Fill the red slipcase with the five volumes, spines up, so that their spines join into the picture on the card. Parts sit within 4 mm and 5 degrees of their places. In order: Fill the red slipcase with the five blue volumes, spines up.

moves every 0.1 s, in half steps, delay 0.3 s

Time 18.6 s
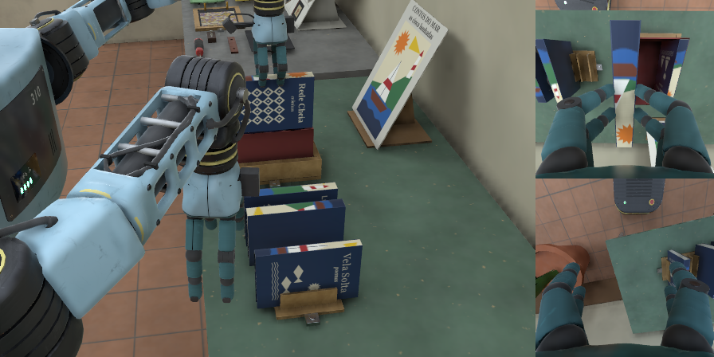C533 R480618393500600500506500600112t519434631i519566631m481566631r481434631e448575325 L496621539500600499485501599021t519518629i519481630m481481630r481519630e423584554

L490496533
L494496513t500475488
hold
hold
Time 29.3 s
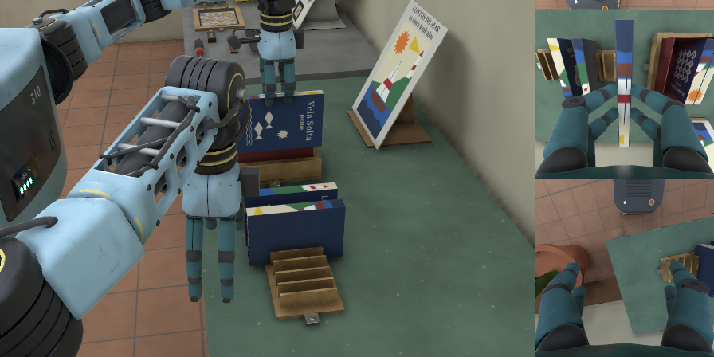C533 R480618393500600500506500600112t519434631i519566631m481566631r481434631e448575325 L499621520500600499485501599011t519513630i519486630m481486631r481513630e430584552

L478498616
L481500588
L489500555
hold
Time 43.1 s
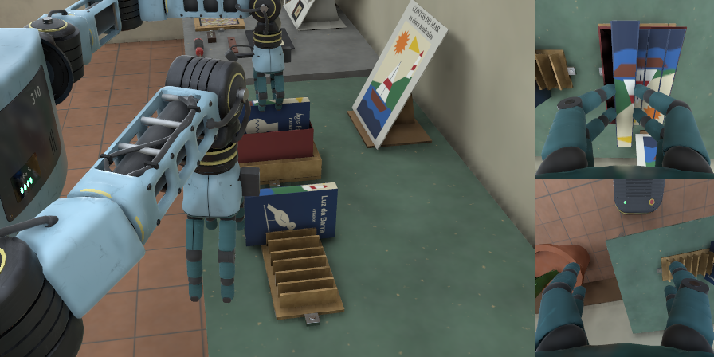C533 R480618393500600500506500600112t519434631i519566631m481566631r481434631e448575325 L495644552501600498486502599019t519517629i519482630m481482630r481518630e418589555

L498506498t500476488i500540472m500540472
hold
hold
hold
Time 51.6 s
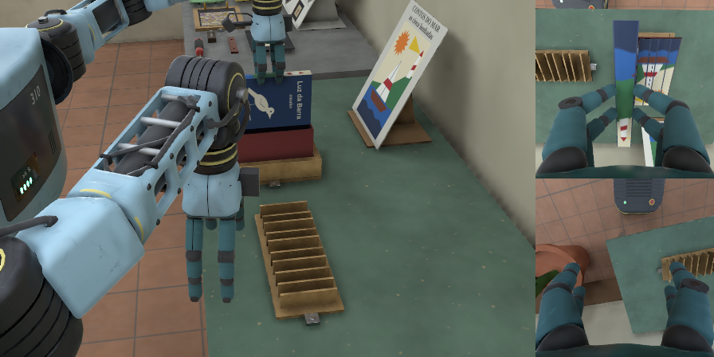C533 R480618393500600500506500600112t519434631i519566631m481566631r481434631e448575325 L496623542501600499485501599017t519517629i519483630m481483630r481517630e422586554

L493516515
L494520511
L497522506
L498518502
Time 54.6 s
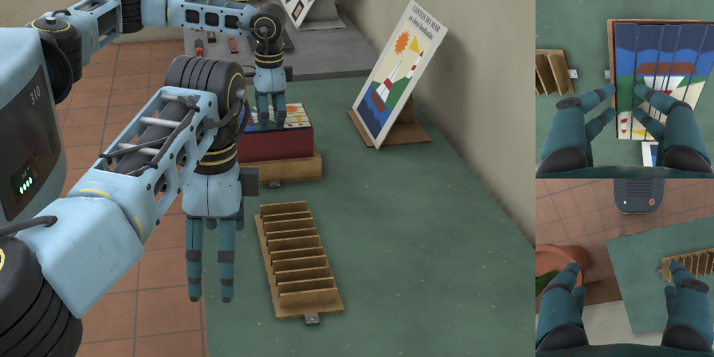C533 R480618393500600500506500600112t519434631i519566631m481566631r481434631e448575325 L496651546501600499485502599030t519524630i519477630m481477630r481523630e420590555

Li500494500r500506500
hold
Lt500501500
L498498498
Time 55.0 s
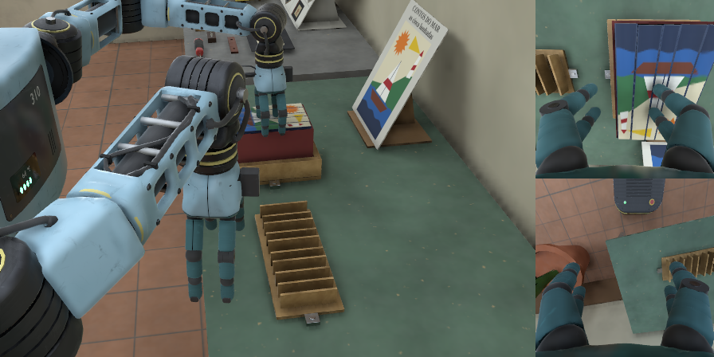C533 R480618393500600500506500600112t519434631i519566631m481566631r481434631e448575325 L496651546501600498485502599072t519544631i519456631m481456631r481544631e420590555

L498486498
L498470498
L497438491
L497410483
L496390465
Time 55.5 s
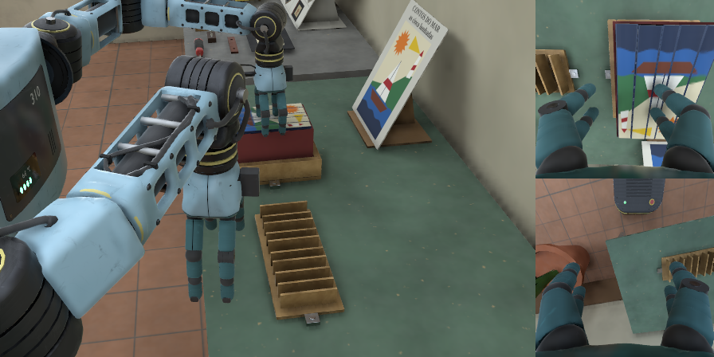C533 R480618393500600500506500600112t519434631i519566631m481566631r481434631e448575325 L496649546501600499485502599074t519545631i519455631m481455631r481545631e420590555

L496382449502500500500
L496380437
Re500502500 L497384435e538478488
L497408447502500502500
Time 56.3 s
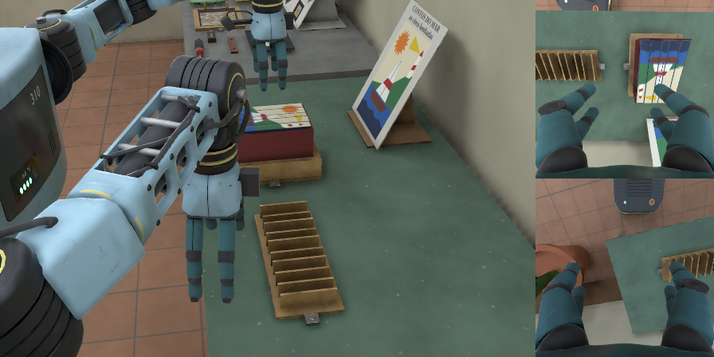C533 R480618393500600500506500600112t519434631i519566631m481566631r481434631e448576325 L496616532501600500485500599074t519545631i519455631m481455631r481545631e426585553

hold
hold
hold
hold
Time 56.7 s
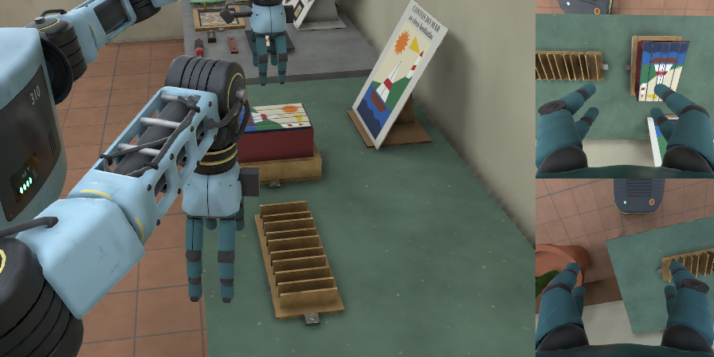C533 R480618393500600500506500600112t519434631i519566631m481566631r481434631e448576325 L496614531500600500485500599074t519545631i519455631m481455631r481545631e427584553

hold
hold
hold
hold
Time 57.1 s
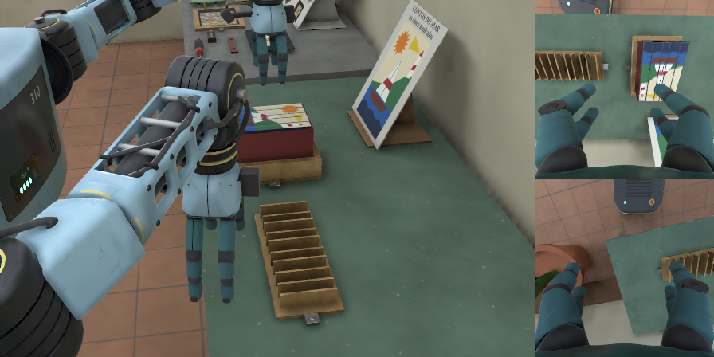C533 R480618393500600500506500600112t519434631i519566631m481566631r481434631e448576325 L496614531500600500485500599074t519545631i519455631m481455631r481545631e427584553

hold
hold
hold
hold
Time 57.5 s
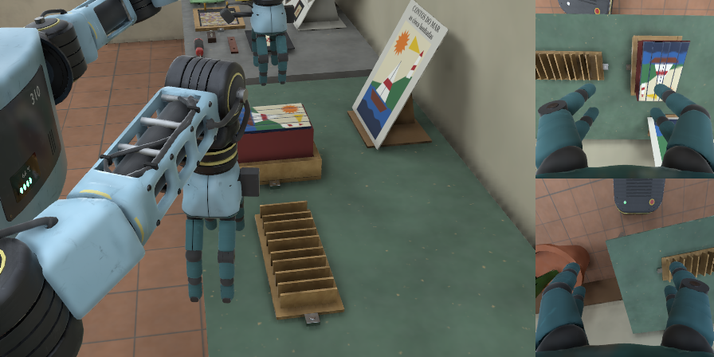C533 R480618393500600500506500600112t519434631i519566631m481566631r481434631e448576325 L496614531500600500485500599074t519545631i519455631m481455631r481545631e427584553

done
